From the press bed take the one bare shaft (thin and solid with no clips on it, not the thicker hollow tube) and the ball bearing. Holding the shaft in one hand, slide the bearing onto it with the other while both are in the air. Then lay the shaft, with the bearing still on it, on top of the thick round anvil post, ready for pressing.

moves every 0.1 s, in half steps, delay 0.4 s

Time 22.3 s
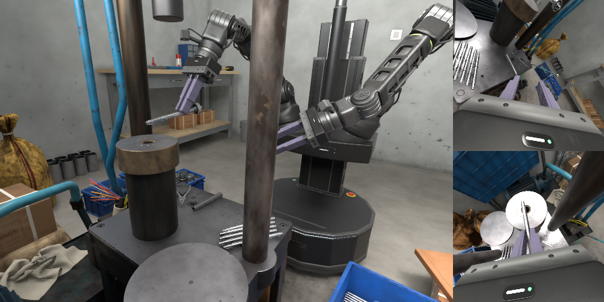C518 R469526415460585466435500576011e523470518 L538552433418551528497448586046e652464446

R491502491
hold
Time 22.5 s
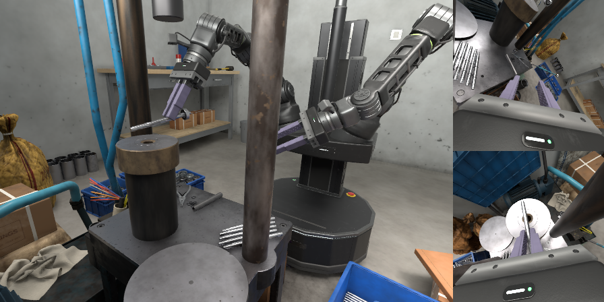C518 R461529409459584465435500576011e521477511 L538552433418551528497448586046e652464446

R501496503499500502500
hold
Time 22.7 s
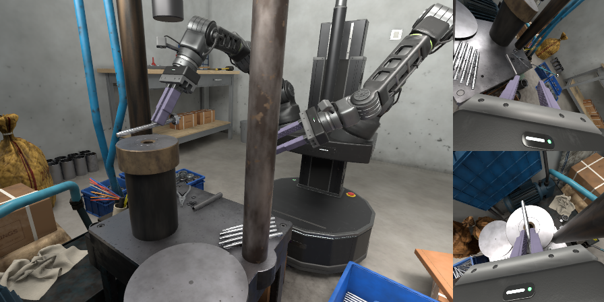C518 R455531403459584464435500576011e522487502 L538552433418551528497448586046e652464446

hold
R493510497497500503500
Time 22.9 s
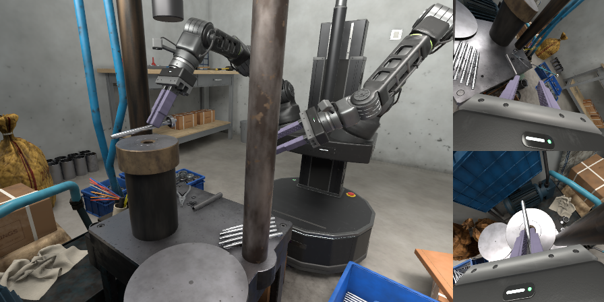C518 R455531403458583464435500576011e522488501 L538552433418551528497448586046e652464446

R486520492496500505500
R486520492497500503500
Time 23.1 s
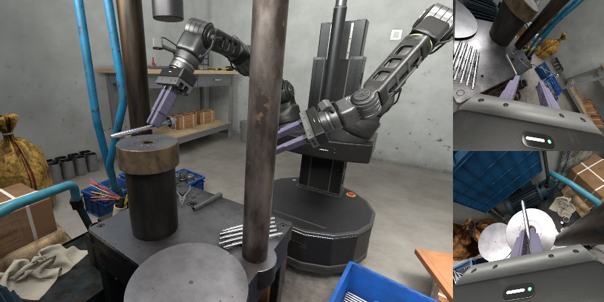C518 R455531403458583464435500576011e522487502 L539552433418551528497448586046e652464446

R492514494497500503500
R496512498
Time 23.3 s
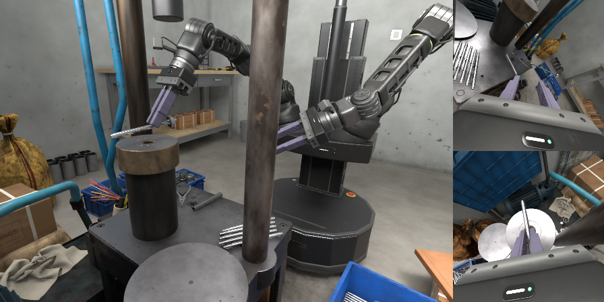C518 R454532402457583464435500576011e521487502 L539552433418551528497448586046e652464446

R499508502
R503508503
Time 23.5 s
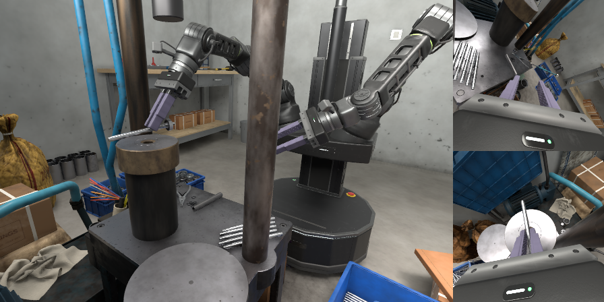C518 R453535401456582463435500576011e521489502 L538552433418551528497448586046e652464446

R503504503
R503502503
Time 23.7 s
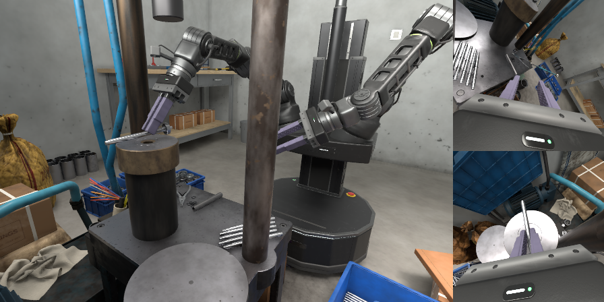C518 R452536401455581462435500576011e520489502 L538552433418551528497448586046e652464446

hold
R501500503
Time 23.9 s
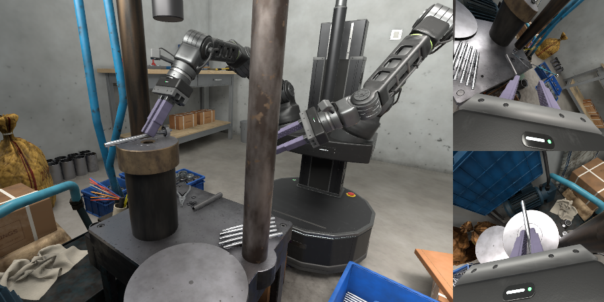C518 R452538401455581462435500576011e520489502 L538552433418551528497448586046e652464446

hold
R501498503
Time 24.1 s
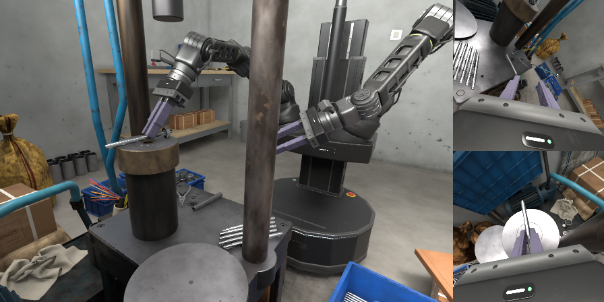C518 R452538401455581462435500576011e520488503 L539552433418551528497448586046e652464446

hold
hold
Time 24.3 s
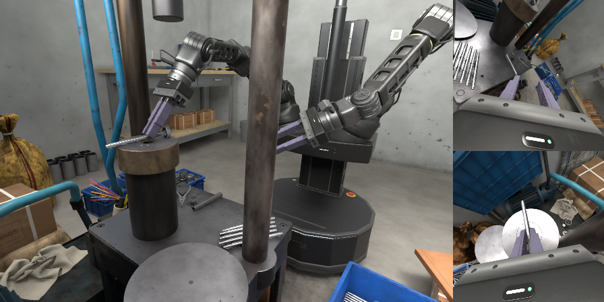C518 R452538401455581462435500576011e520488503 L539552433418551528497448586046e652464445

hold
hold
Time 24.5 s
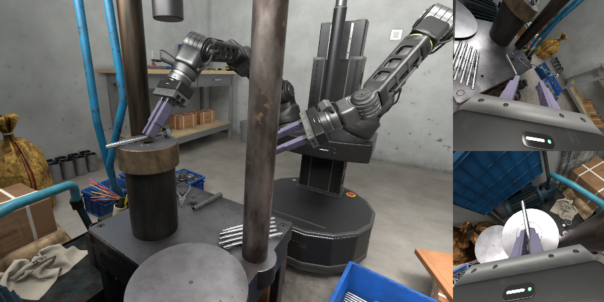C518 R452538401455581462435500576011e520488503 L539552433418551528497448586046e652464445

hold
hold
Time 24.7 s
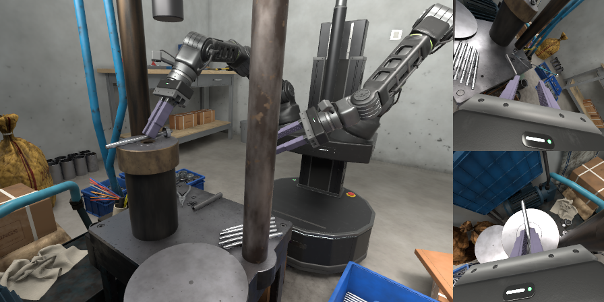C518 R452538401455581462435500576011e520488503 L539552433418551528497448586046e652464445

hold
R502498501500500500515
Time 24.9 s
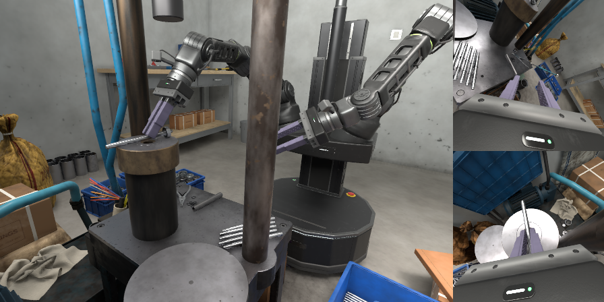C518 R452538401455581462435500576011e520488503 L539552433418551528497448586046e652464445

hold
hold
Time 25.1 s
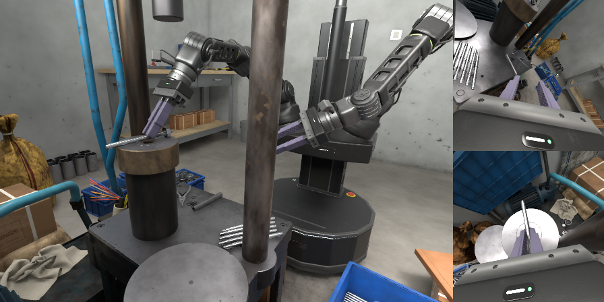C518 R452538401455581462435500576011e520488503 L539552433418551528497448586046e652464445

hold
hold
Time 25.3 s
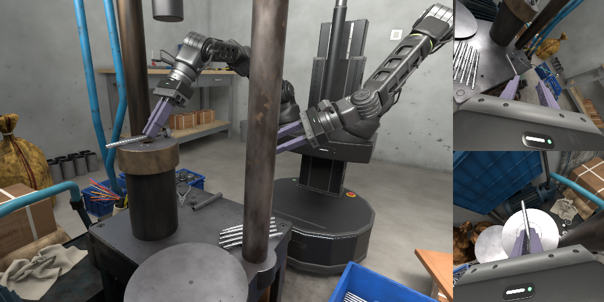C518 R452538401455581462435500576011e520488503 L539552433418551528497448586046e652464446

hold
hold
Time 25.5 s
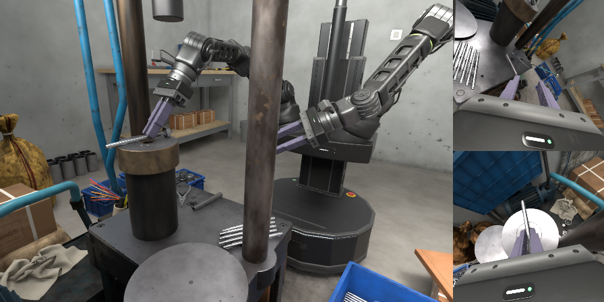C518 R452538401455581462435500576011e520488503 L538552433418551528497448586046e652464446

R504486506
R509470509
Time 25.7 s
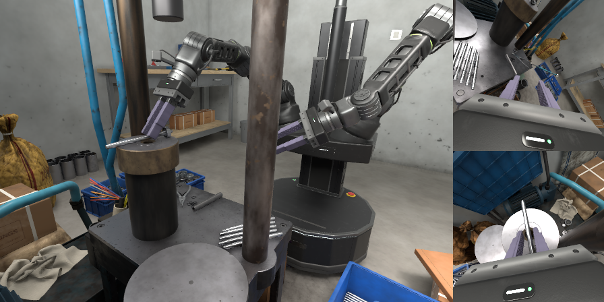C518 R452538401455581462435500576026e520488503 L539552433418551528497448586046e652464446

R518458514
R525458522
R535460533
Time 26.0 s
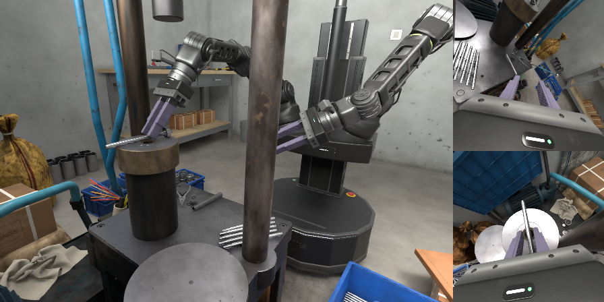C518 R452538401455581462435500576026e520488503 L539552433418551528497448586046e652464446

R552470545
R565478555
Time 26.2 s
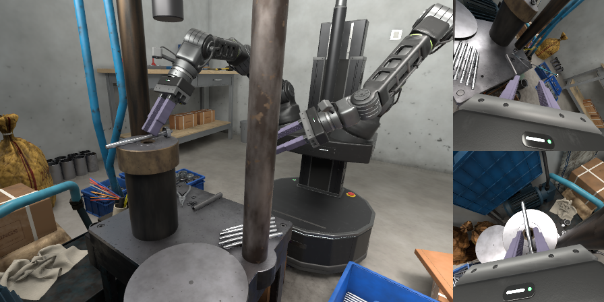C518 R453534402455581462435500576026e520485505 L538552433418551528497448586046e652464446

R572484563500500500500
R565490555
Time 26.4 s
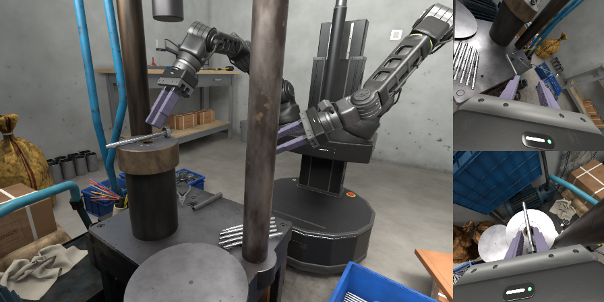C518 R455530404455581462435500576026e521482507 L539552433418551528497448585046e652464445

R547494541
R527498523
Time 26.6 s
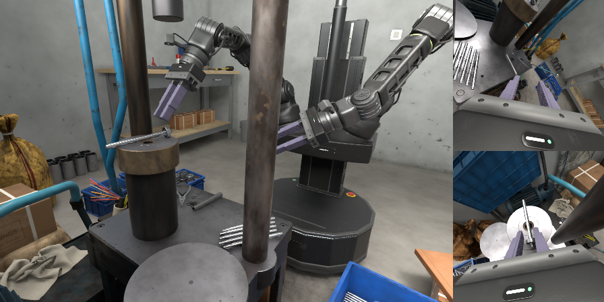C518 R463527410455581462435500576026e523470518 L538552433418551528497448585046e652464445

R511498509
hold
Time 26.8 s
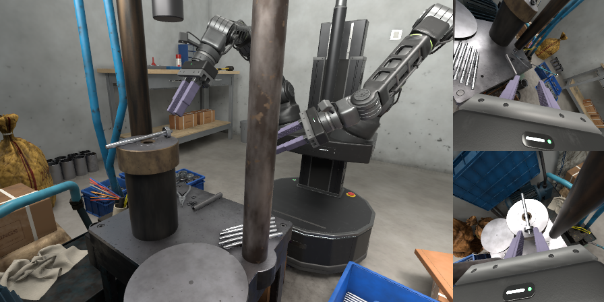C518 R470525417454580461435500576026e525464526 L539552433418551528497448585046e652464445

hold
hold
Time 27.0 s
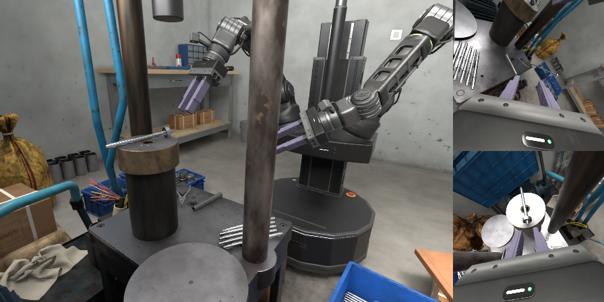C518 R474525420455580461435500576026e526462528 L539552433418551528497448585046e652464445

hold
hold
